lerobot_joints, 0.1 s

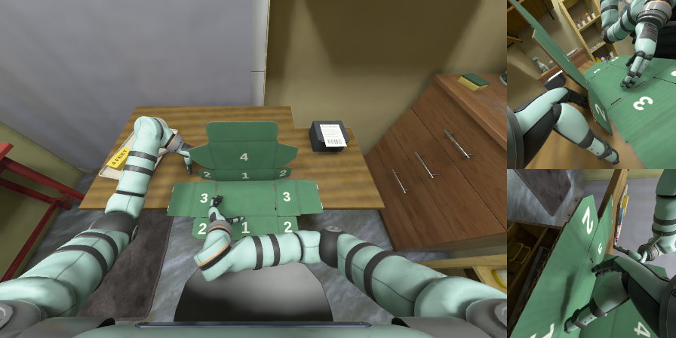R joints 39 2 -79 105 16 -125 60, 342 76 776, 56 -48 -67, 63 78 -3, 81, tips 13 -11 103, 18 89 104, 4 90 106. L joints 38 24 -1 79 123 -132 -13, 475 179 802, -24 -17 -95, -4 99 -17, 81, tips 13 11 103, 18 -88 105, 3 -89 106. Torso joints 210. Base. Head 0 48. Camera 154 0 1318, 54 0 -84, 0 -100 0
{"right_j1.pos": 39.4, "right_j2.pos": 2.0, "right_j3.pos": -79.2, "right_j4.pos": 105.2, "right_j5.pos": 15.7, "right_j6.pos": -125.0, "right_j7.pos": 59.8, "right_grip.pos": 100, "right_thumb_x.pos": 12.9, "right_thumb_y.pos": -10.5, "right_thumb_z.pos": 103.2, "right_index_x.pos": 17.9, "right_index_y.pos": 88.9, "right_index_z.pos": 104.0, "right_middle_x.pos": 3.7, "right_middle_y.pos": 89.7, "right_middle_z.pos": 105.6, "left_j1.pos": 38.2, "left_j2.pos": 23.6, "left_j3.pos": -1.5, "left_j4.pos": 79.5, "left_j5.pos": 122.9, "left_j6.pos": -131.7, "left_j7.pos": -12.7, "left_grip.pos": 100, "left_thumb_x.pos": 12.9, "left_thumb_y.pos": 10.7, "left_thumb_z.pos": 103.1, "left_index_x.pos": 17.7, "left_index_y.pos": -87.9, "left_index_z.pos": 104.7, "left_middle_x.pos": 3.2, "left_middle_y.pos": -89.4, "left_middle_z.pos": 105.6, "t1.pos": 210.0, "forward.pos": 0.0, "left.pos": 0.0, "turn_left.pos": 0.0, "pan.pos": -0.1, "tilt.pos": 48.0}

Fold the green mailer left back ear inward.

{"right_j1.pos": 39.2, "right_j2.pos": 1.8, "right_j3.pos": -78.7, "right_j4.pos": 103.9, "right_j5.pos": 17.5, "right_j6.pos": -125.3, "right_j7.pos": 58.5, "right_grip.pos": 90, "right_thumb_x.pos": 13.7, "right_thumb_y.pos": -10.7, "right_thumb_z.pos": 103.1, "right_index_x.pos": 28.0, "right_index_y.pos": 72.8, "right_index_z.pos": 107.1, "right_middle_x.pos": 3.8, "right_middle_y.pos": 89.8, "right_middle_z.pos": 105.6, "left_j1.pos": 32.5, "left_j2.pos": 24.4, "left_j3.pos": 4.2, "left_j4.pos": 85.6, "left_j5.pos": 117.6, "left_j6.pos": -127.8, "left_j7.pos": -15.8, "left_grip.pos": 100, "left_thumb_x.pos": 12.8, "left_thumb_y.pos": 11.0, "left_thumb_z.pos": 103.6, "left_index_x.pos": 17.7, "left_index_y.pos": -89.4, "left_index_z.pos": 103.8, "left_middle_x.pos": 3.5, "left_middle_y.pos": -89.9, "left_middle_z.pos": 105.1, "t1.pos": 209.3, "forward.pos": 0.1, "left.pos": 0.0, "turn_left.pos": 0.0, "pan.pos": 0.0, "tilt.pos": 48.0}
